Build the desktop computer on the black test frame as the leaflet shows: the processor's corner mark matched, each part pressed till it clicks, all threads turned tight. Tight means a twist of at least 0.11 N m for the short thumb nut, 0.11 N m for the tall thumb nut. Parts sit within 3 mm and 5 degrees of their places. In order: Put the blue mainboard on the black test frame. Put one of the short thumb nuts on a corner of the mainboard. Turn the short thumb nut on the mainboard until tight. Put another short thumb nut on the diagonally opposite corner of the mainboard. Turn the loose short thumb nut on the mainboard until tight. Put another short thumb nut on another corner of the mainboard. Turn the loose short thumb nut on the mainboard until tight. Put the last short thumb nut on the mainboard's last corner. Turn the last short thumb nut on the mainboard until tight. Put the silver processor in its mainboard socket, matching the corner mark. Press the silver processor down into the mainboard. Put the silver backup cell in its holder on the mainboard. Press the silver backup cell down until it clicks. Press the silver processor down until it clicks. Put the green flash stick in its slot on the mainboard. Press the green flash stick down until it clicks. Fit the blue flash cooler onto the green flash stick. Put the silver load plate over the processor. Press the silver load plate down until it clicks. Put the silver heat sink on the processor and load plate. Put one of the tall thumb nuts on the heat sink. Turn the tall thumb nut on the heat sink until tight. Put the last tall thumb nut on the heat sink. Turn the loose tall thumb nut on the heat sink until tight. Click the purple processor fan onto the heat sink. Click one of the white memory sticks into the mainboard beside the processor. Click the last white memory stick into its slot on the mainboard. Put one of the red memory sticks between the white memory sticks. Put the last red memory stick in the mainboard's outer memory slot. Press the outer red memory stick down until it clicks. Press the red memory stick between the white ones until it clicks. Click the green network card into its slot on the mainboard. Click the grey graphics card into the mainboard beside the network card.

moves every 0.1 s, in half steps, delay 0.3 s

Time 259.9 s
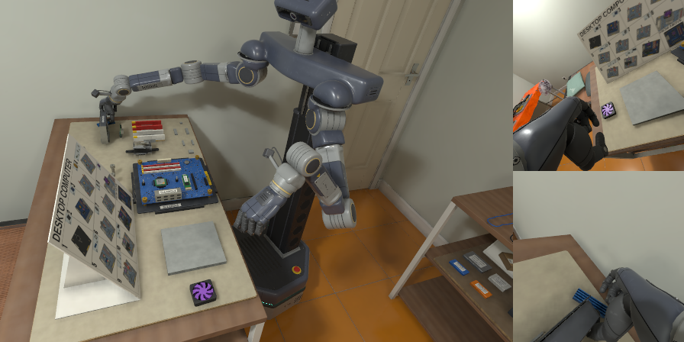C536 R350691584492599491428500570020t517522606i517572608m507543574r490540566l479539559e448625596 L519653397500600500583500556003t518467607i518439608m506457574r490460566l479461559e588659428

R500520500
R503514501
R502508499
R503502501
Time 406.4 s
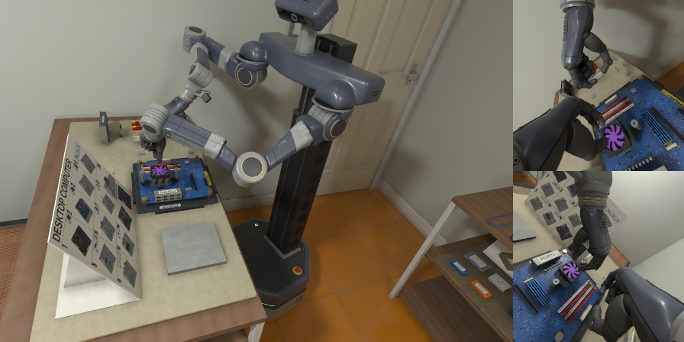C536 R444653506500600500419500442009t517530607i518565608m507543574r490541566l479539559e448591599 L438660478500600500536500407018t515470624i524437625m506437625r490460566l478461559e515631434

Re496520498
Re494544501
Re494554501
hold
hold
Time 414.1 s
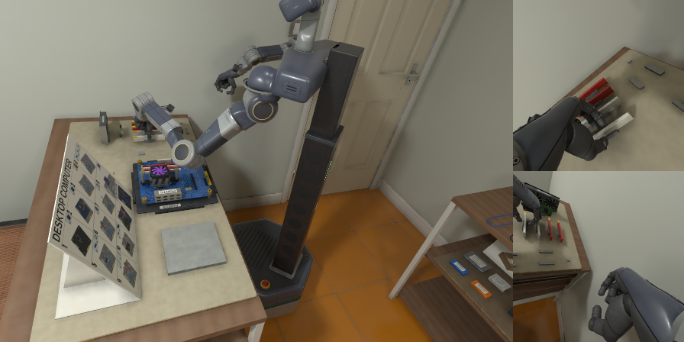C536 R483653616500600500409500542009t517530607i518565608m507543574r490541566l479539559e565599659 L406687556500600500534500406014t515468624i524439625m506439626r490460566l478461559e464654476

Lt500497501i499505500m500506500
Lt500498500i499505500m500501499
Lt501490497i499504498m500505497
Lt503470485i497513493m499514491r500500497l501500498
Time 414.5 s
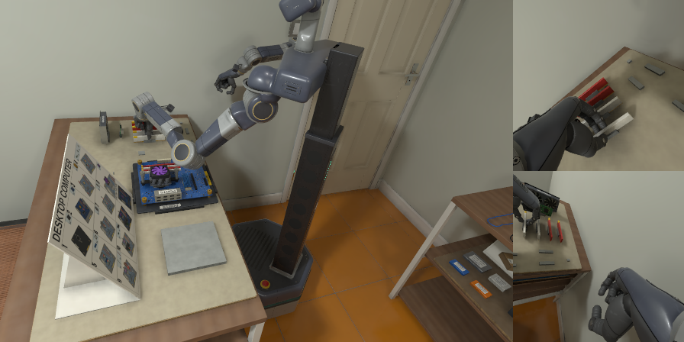C536 R483653616500600500409500542009t517530607i518565608m507543574r490541566l479539559e565599659 L406687556500600500534500406005t515465624i524445626m506445626r490460566l478461559e464654476

L502500499t507455471i495522487m498523485
L502494499t508453467i494525486m496525484r500500497l501500497
L503486498i494526486m495526483r500500497
L502468499r500500497l501500498
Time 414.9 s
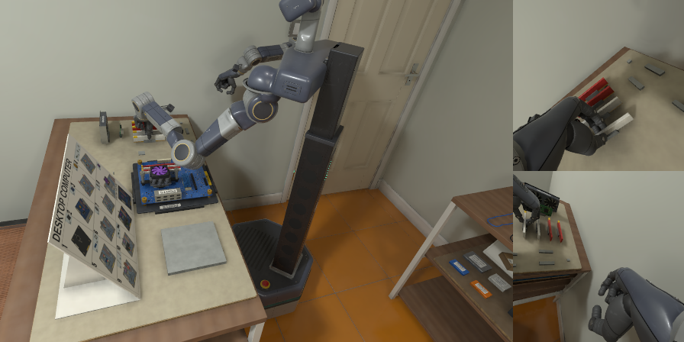C536 R483653616500600500409500542009t517530607i518565608m507543574r490541566l479539559e565599659 L406687556500600500534500406000t516462624i524446625m509446625r490460565l479461558e464654476

L502450499i494527485m497527482r500500497l500500498
L502448499r500500497l500500498
L502460499
L502476499r500499497l500499498
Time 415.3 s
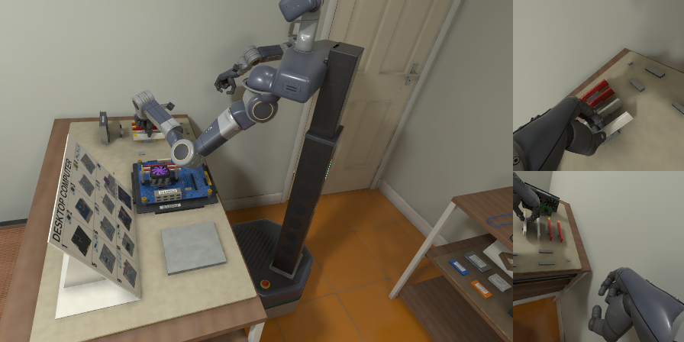C536 R483653616500600500409500542009t517530607i518565608m507543574r490541566l479539559e565599659 L406683556500600500534500406000t515460623i523446625m506446625r490460561l479461556e462652476

hold
hold
L502498499r499499499l500499499
hold
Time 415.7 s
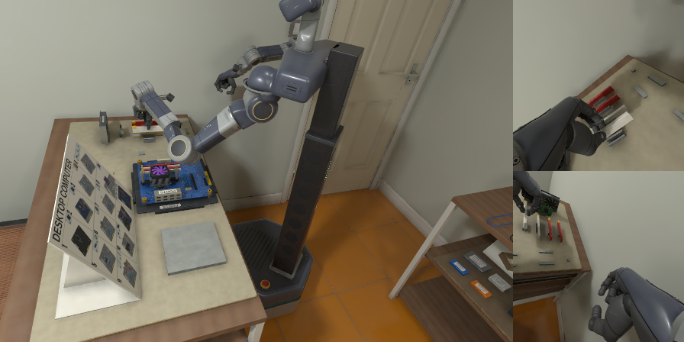C536 R483653616500600500409500542009t517530607i518565608m507543574r490541566l479539559e565599659 L407675556500600500534500406000t515461623i524446625m506447625r490459558l479460553e461650476

hold
Lr500499499l500499499
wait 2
B501500500
B502501500
B503502500
hold
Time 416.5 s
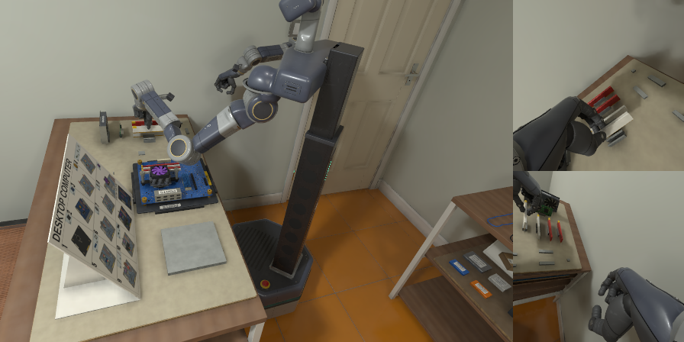C536 R483653616500600500409500542009t517530607i518565608m507543574r490541566l479539559e565599659 L406675557500600500534500406000t515461623i524446625m506447625r490458556l478458551e461650476

hold
hold
hold
hold
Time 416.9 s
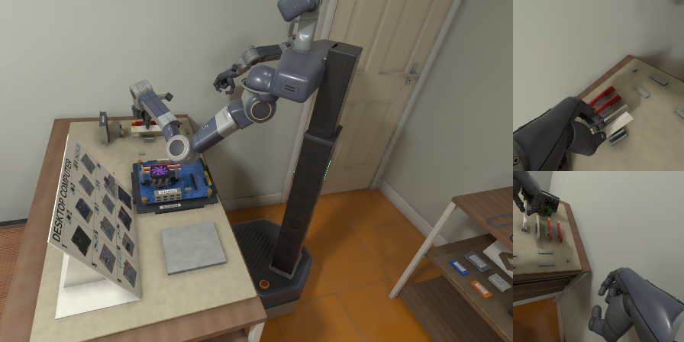C536 R482653615500600500409500542009t517530607i518565608m507543574r490541566l479539559e564599659 L405676556500600500534500406000t515461623i524446625m506447625r490458556l478458551e460650476

hold
L506498487
L514494473
L527490451501500502500
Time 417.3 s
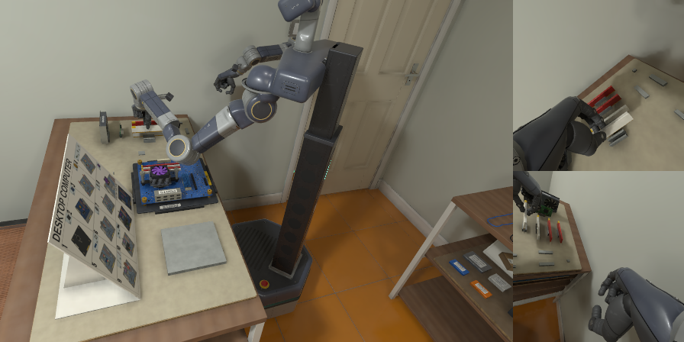C536 R482653616500600500409500542009t517530607i518565608m507543574r490541566l479539559e564599659 L406675556500600500534500406000t515461623i524446625m506447625r490458556l478458551e460650476

L538488431504500502500
L542486419
L545486415503500501500
L545486412501500502500
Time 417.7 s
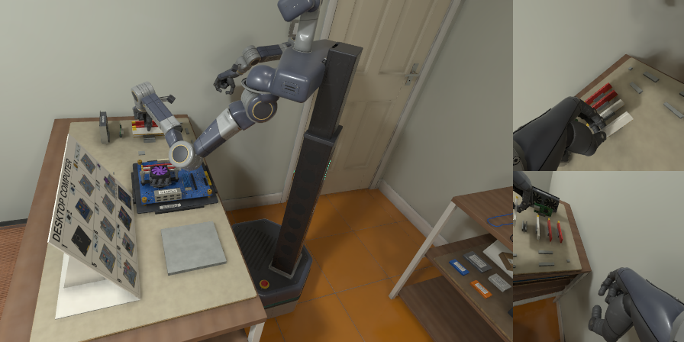C536 R482653616500600500409500542009t517530607i518565608m507543574r490541566l479539559e564599659 L410674546499600501534502406000t515461623i524446625m506447625r490458556l478458551e466654469

L545486412501500502500e557522459
L545486412503500501500t507455469r500499500e557520463
L547486411503500501500e559520469
L545486412501500502500
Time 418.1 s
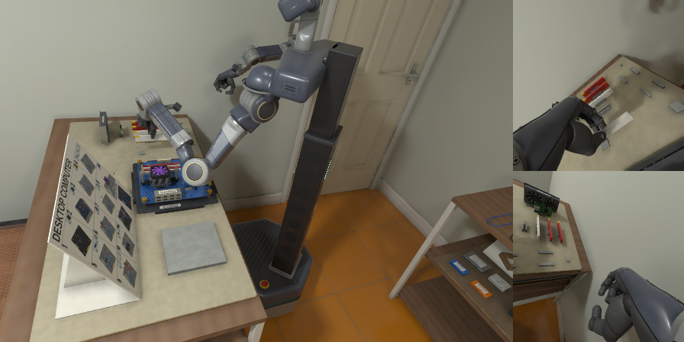C536 R482653615500600500409500542009t517530607i518565608m507543574r490541566l479539559e564599659 L420671527497600503534504406000t515461623i524446625m506447625r490458556l478458551e478661459

L546488414501502502500
L545496415503502501500
L540508422
L529530443500500500500
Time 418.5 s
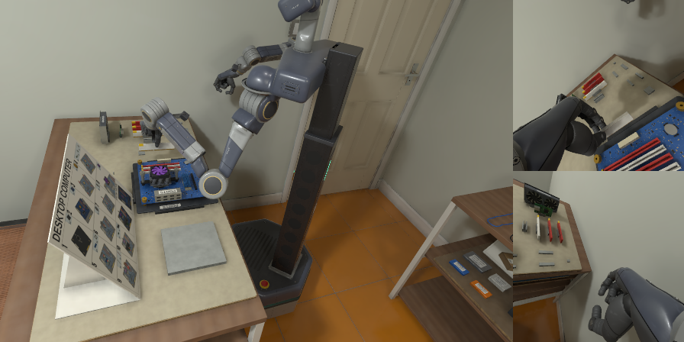C536 R482653615500600500409500542009t517530607i518565608m507543574r490541566l479539559e564599659 L429668508495600506534507406000t515461623i523446625m506447625r490457556l478458551e492665454

L518548468500500500500
L508542486
L502526496
L502512499
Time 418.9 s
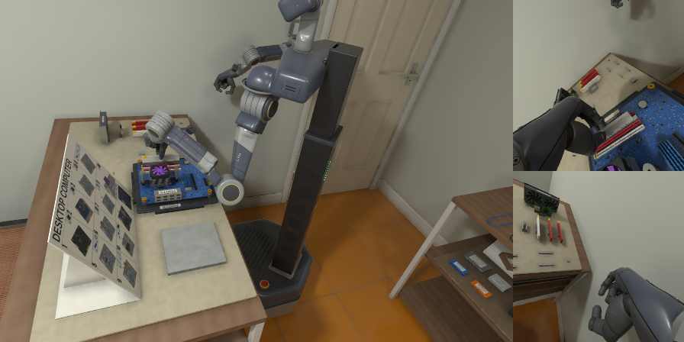C536 R482653615500600500409500542009t517530607i518565608m507543574r490541566l479539559e564599659 L435674496494600507534509406000t515461623i523446625m506447625r490457556l478458551e504671457

hold
hold
hold
hold
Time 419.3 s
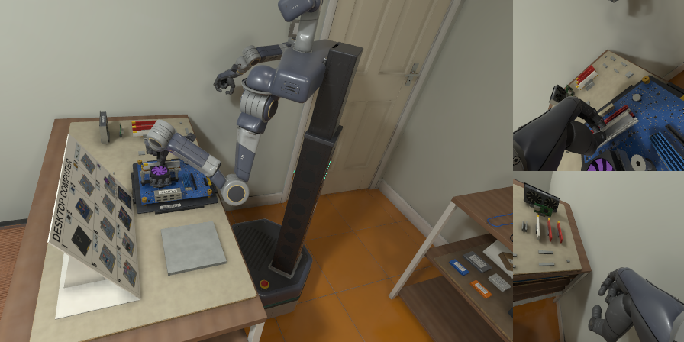C536 R482653615500600500409500542009t517530607i518565608m507543574r490541566l479539559e564599659 L435678495495600507534508406000t515461623i523446625m506447625r490457556l478458551e506672459

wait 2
L502500499501502502500
L501502497503504501500
L501506497503504501500
L502508499504504502500
L503508501
L505504501
